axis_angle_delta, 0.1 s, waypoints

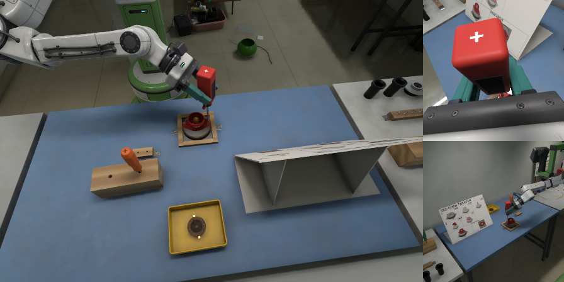R 677 276 184, 43 74 -52, 86 -50 -1, 46. Base. Camera 1116 232 638, -52 6 -85, 12 99 -1

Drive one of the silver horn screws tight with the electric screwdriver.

position: 0.1 0.0 -0.7; rotation: -0.99 0.07 -0.10 0.8; gripper: 3.7
base: 0.0 0.0 0.0
